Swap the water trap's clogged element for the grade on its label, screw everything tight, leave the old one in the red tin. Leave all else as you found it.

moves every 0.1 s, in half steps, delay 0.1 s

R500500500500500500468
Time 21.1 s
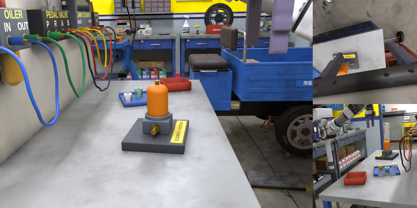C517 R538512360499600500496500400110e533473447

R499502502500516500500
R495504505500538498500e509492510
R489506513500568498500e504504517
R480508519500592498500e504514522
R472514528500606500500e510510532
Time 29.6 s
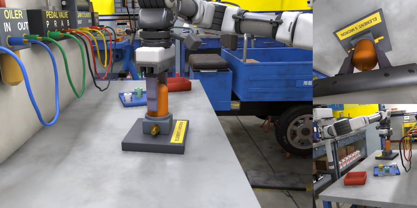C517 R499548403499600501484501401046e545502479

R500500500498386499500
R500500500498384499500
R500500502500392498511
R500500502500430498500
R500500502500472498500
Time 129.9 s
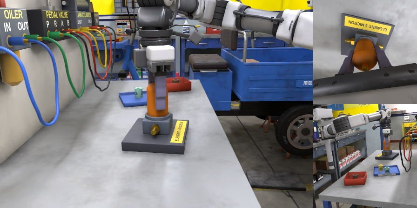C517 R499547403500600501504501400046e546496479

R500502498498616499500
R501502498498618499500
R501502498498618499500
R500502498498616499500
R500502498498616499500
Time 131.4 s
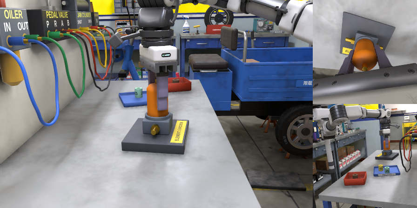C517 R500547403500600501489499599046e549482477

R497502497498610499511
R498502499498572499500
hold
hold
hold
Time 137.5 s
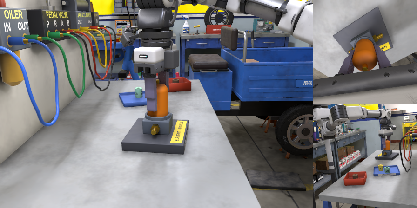C517 R500548403501600501549499587046e549483477

R498500499496500501500
R500500500498500500500
R500500500500492500500
R500500500500454500500
R500500498500412500500
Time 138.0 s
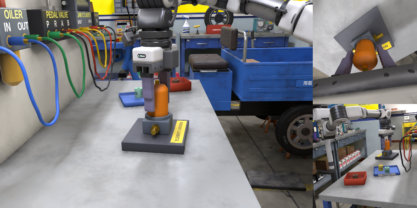C517 R499548403500600500546500589057e548485478

R500500500499390502500
R500500500499384502500
R500500502500384502500
R500500500500384500500
R500500500500384500500
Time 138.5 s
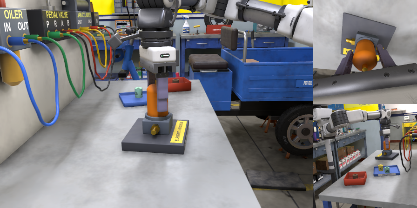C517 R499548403500600500462500592057e547491479

R500502500500384500500
R500500500500384502500
R500500500499384502500
R500500500498384500500
R500500500500384500500
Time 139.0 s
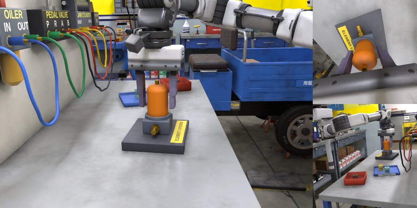C517 R499548403500600500401500516057e546497479

R500500500500382502500
R500500500500382502500
R500500500500384500500
R500500500500384500500e500498500
R500500500498384500500e502490500
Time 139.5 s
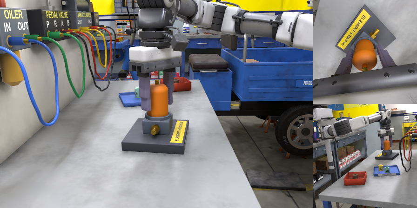C517 R499548403500600500435500424057e544503479

R500500500499384502500
R500500500500384502500
R500500500500384502500
R500500500500384500500
R500500500500390500476
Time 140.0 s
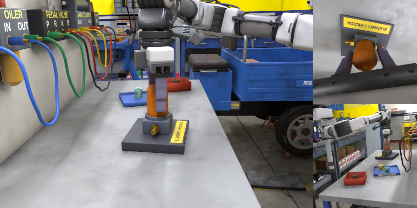C517 R499548403500600500531500405057e544504479

R500502500500426500500
R500500500500468500500
hold
hold
hold
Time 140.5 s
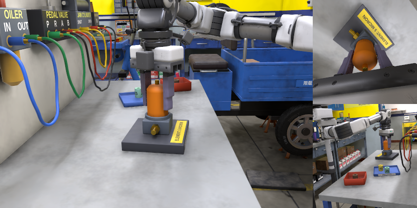C517 R499548403500600500576500434046e544506479

hold
hold
R498500500500546500500
R498500500500592500500
R498500500500616500500
R500500500500620500500
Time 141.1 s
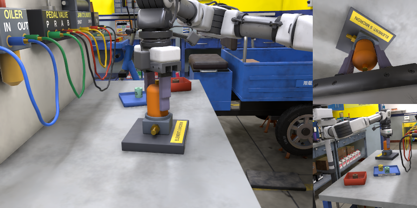C517 R499548403500600500544500410046e544505479

R500500500501620498500
R500500500501616498500
R500500500500602498500
R500500500500586498500
R500500498500578498500e500492498
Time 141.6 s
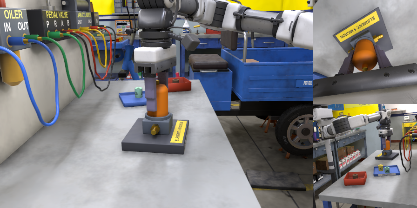C517 R499548403499600500450500413046e545499479

R500500498500576498500
R500500498500574498500
R500500498500574498500
R500500498499576496500
R500500498499576496500
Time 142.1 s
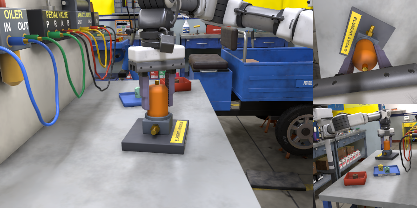C517 R499548403499600500407499462046e546496479

R500500498500574498500
R500500498500574498500
R500500498498574499500
R500500498497576497500
R500500498497576497500
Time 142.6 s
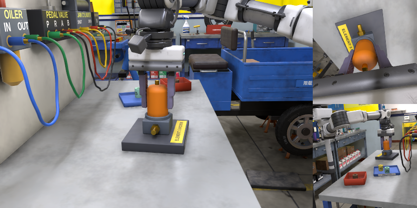C517 R499548403499600501406499534046e547490479

R499500496497576497500
R499500496498574499500
R499500496498574499500
R499500496498576499500
R500500500500476500500
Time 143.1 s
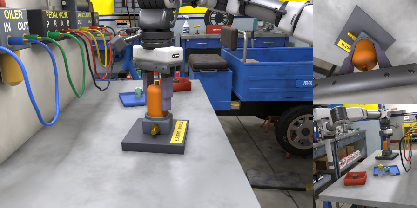C517 R500548403499600501441499580046e548486478

hold
hold
hold
hold
R500502500500514500500
R500504500498530500500
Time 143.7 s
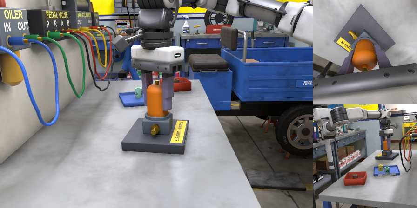C517 R499548403500600501428499569046e548486478

R500506500498536500500
R500508500498530500500
R500510500498524500500
R500512500498518500500
R500512500498510500500
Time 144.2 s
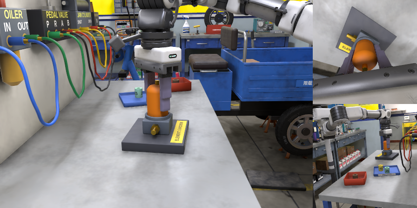C517 R499548403500600501448499585046e549484478

hold
hold
R500506500
R500502500498502500520
hold
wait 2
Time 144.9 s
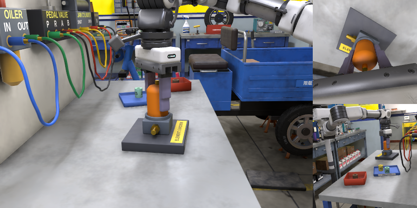C517 R499548403500600501449499586046e549484478

hold
hold
R500498500
R500492500
R500484500
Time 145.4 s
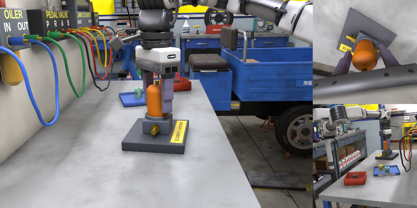C517 R500548403499600500450500586066e549484478

R500470500
R500456498
R500440500
R502434500e501492498
R510442499e499510504
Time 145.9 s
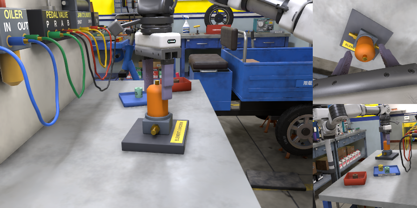C517 R499537403499600500450499587066e550480477

R522454498e504506507
R541458500e517488508
R555458498e523480511
R557466498
R549478498
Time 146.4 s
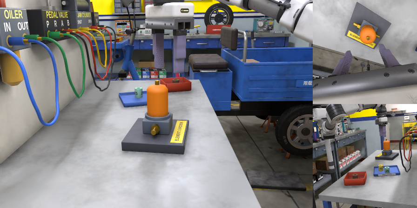C517 R507526402499600500450499587066e553479479

R533494500
R518506497
R506508499
hold
hold
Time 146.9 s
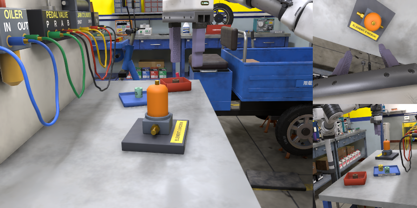C517 R515524402499600500450500587066e556478481

hold
R500502500
hold
hold
hold
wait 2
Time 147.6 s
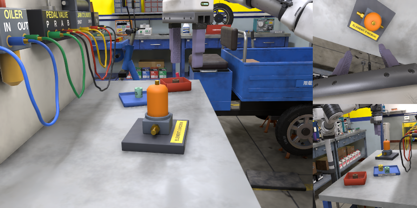C517 R515525402499600500450500587066e556478481

hold
hold
hold
hold
hold
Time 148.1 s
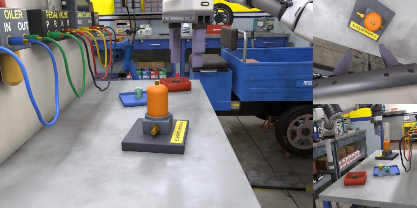C517 R515525402499600500450500587066e556478481

done
